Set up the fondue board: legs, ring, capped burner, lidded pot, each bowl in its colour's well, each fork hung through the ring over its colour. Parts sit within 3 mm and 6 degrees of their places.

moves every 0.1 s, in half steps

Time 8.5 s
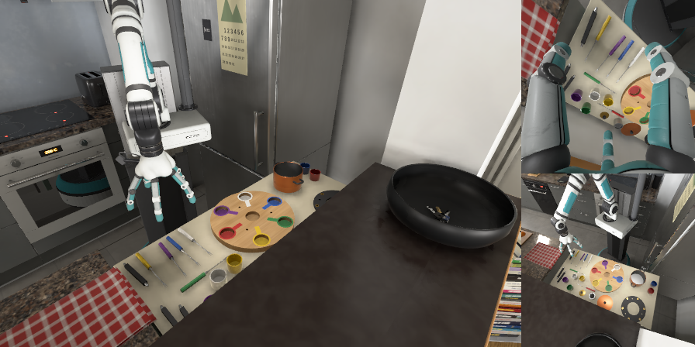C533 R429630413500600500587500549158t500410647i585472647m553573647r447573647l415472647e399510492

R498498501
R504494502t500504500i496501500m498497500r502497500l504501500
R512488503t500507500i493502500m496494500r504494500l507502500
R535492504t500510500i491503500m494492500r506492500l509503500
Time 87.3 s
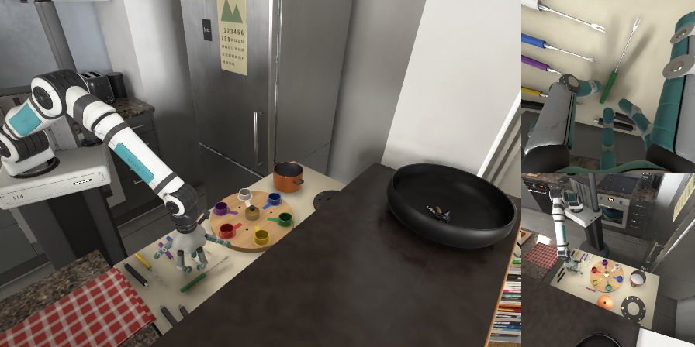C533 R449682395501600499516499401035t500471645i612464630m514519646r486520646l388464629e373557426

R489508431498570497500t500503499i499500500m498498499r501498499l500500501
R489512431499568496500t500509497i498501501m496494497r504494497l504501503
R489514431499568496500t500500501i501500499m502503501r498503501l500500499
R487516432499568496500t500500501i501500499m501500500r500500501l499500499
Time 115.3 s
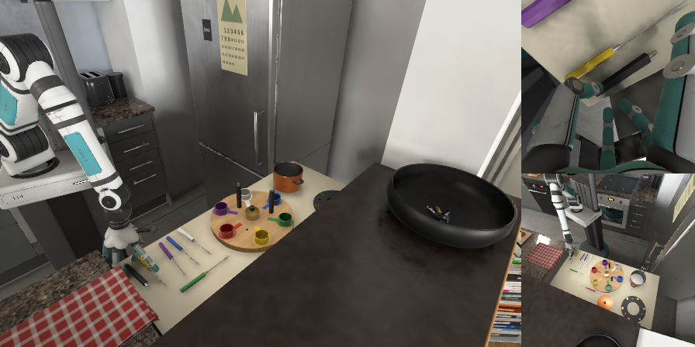C533 R391691403494599484441484421035t500474647i613463629m515521647r485521647l388464630e355537431

hold
hold
hold
R498512501t500504500m498497500r502497500l499499499
R500524503502500499500t500506500m497496500r503496500
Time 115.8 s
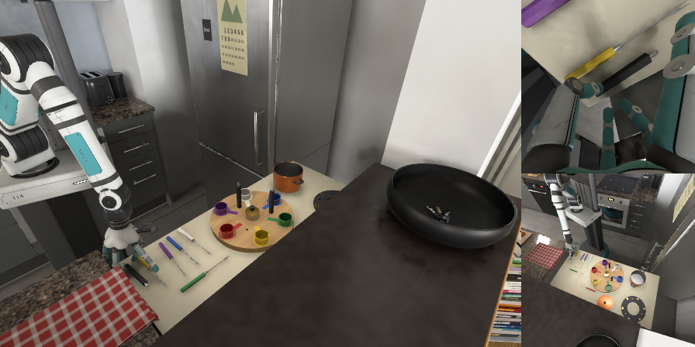C533 R390692403494599484441484421034t500475647i613463629m515521647r485520647l389464631e356538431

R501530504t500506500r503495500
R500528503t500506500m497496500r503495500
R498520501t500506500m497496500r503495500
R496510501t500506500m497496500r503495500
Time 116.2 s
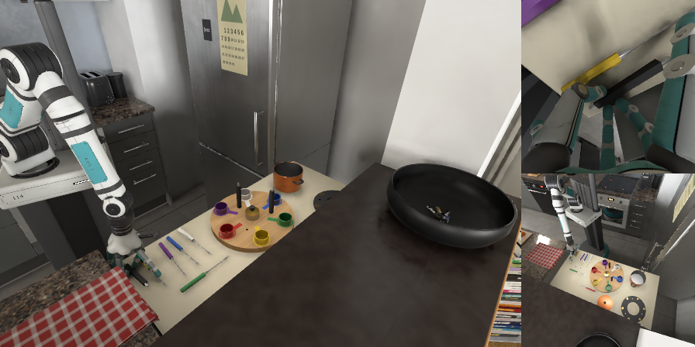C533 R391699404495599485441485421020t500484647i613463629m512516647r489515647l388463630e360542429

R496504501t500505500m497496500r504495500
Rt500499500m497496500r501499499
Rt500504498i499500501m497496498r503495497
Rt500513492i495502504m493489492r508488491l502501502
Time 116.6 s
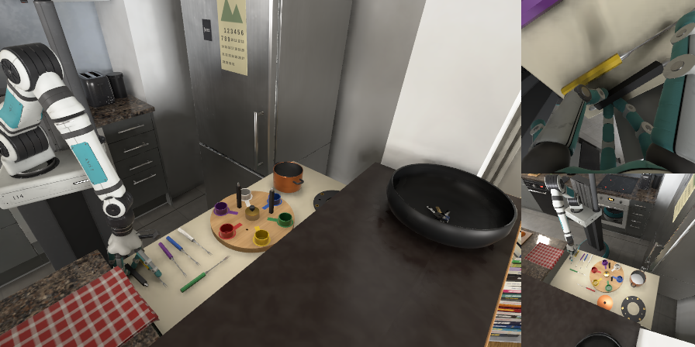C533 R391699404495599485441485421015t500486646i613463629m509514648r491513647l388463630e360542429

Rt500521486i494502505m490484487r512482487l505502505
Rt500523484i494502505m489482486r512481486l507503506
R497496500i494502505m491483488r510482487l507502506
R497490500t500522485i494502505l506502505
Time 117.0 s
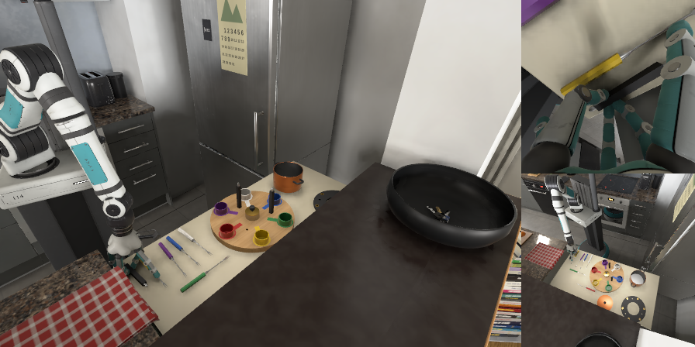C533 R391699404495599485441485421011t500488645i606466635m507512645r493512646l394466635e360542429

R497478500i494502504l506502505
R500462503499502498500i494502504m492483489r509482488
R512442509499508496500i494502504r508482488
R529424516502518489500i493502504r508481488
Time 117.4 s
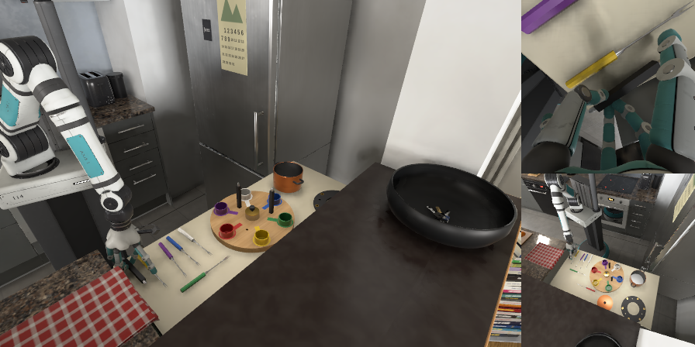C533 R392691404496599485438485423010t500488645i599468640m507512645r494512646l399467640e355537432

R553422525509532486500i493502504r507481488
R575428534517546485500i494502503m493483488
R590436538527554485500i495502503
R592444541535556487500
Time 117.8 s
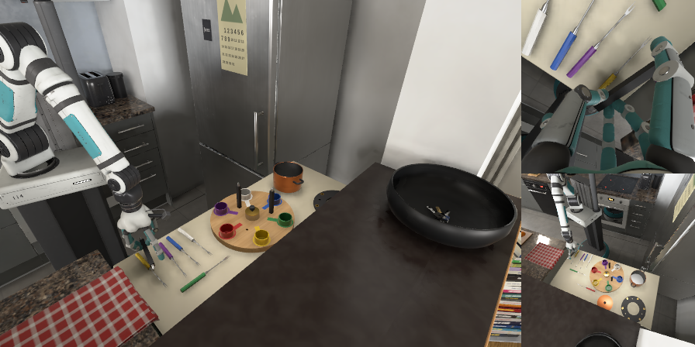C533 R408676412503600497416501446010t500488646i591470644m507512645r493511645l400468640e349531437

R590454538542554486500
R587460537547552486500t500523484m494483489r506481488
R586464536549550486500
R586468536552548486500
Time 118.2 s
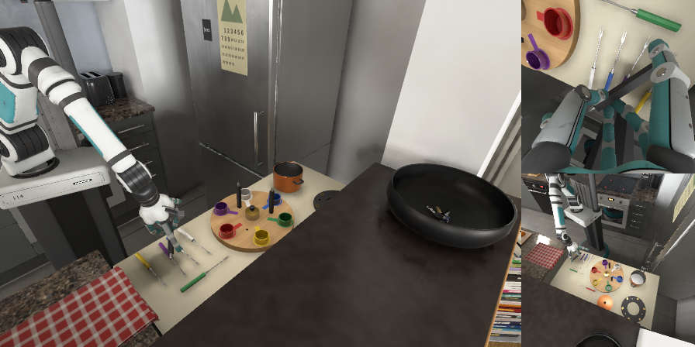C533 R429667421517595526403521487010t500488646i590471645m507512645r493511645l400468640e352534434

R583474535555546487500m495482489
R581476535557542486500
R581480535558540484500
R582482537558540484500m496482489r505481489
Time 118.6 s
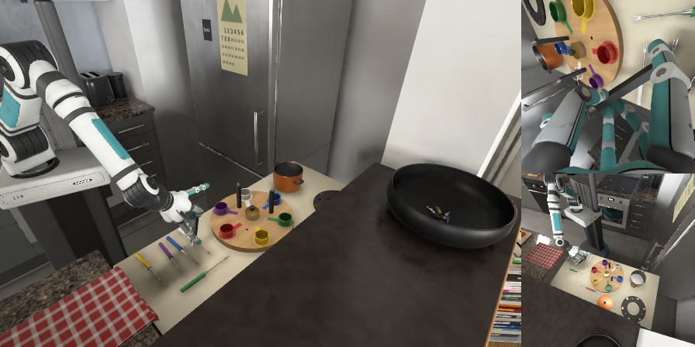C533 R448661430539575554408527529010t500488646i589471645m507512645r493511645l400468640e359541428

R585486537560538483500
R584490540560536483500
R587498540559536482500
R589504544559538479500
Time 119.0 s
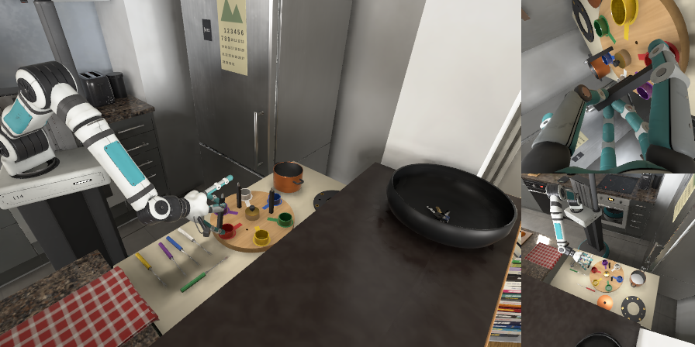C533 R469658439563541566424516563010t500488646i589471645m507511645r493511645l400468640e370554425

R585520541555536480500m497482490r504481489
R575534537544530482500
R546536526529520489500
R518532511514512495500r503480489
